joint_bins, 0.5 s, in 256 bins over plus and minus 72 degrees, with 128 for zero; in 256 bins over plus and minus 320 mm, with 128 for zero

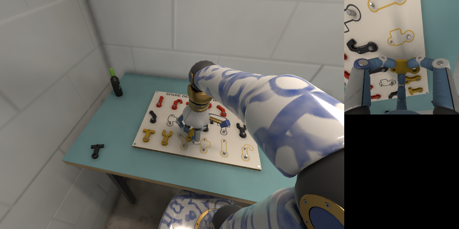R joints -5 -9 8 123 2 66 -110, 347 73 1037, 1 1 -100, -53 85 1, 26, tips 0 -21 132, 18 10 132, -19 11 132. Torso joints 486. Base. Camera 19 151 1509, 67 0 -74, -1 -100 0

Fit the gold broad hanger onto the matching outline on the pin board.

129 125 117 138 125 122 89 20 128 128 128 128 128 128 127 128 129 128 128 128 128
